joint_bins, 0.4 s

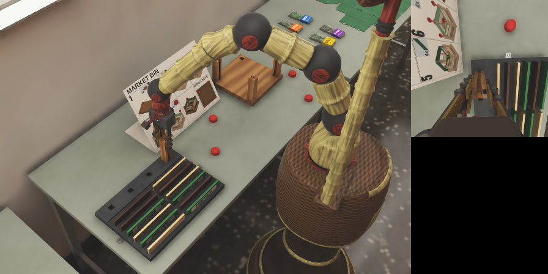R joints -18 27 31 81 0 41 118, 619 195 941, 0 0 -100, -99 17 0, 29. Torso joints 290. Base. Camera -118 1140 2306, 34 -57 -75, -86 -50 0

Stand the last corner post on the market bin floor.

128 117 123 131 128 141 128 35 128 128 128 128
